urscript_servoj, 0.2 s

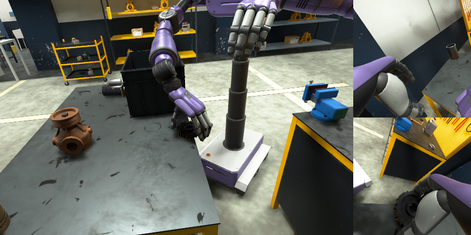R joints 70 -5 -97 33 111 -60 -78, 803 74 936, 5 -14 -99, -27 95 -15, 150, tips 26 -6 218, 36 170 220, 7 170 219, -22 171 213, -48 170 186. L joints 62 50 -62 131 22 -92 83, 761 288 1349, 38 -6 -92, -90 -27 -35, 90, tips 27 -24 218, 37 -140 219, 7 -140 220, -22 -141 213, -48 -145 192. Torso joints 765. Camera 1525 625 1539, -65 -57 -50, -63 77 -7
servoj([1.2134, -0.0903, -1.6867, 0.5697, 1.9458, -1.0478, -1.3659]) # right
rq_move(27) # right
set_thumb([0.026, -0.006, 0.218]) # right
set_index([0.036, 0.170, 0.220]) # right
set_middle([0.007, 0.170, 0.219]) # right
set_ring([-0.022, 0.171, 0.213]) # right
set_little([-0.048, 0.170, 0.186]) # right
servoj([1.0800, 0.8640, -1.0788, 2.2800, 0.3758, -1.6065, 1.4539]) # left
rq_move(119) # left
set_thumb([0.027, -0.024, 0.218]) # left
set_index([0.037, -0.140, 0.219]) # left
set_middle([0.007, -0.140, 0.220]) # left
set_ring([-0.022, -0.141, 0.213]) # left
set_little([-0.048, -0.145, 0.192]) # left
set_torso([0.765])

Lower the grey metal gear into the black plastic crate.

servoj([1.2121, -0.0966, -1.6842, 0.5537, 1.9482, -1.0535, -1.3751]) # right
set_middle([0.007, 0.171, 0.219]) # right
set_little([-0.049, 0.171, 0.185]) # right
set_little([-0.048, -0.144, 0.191]) # left
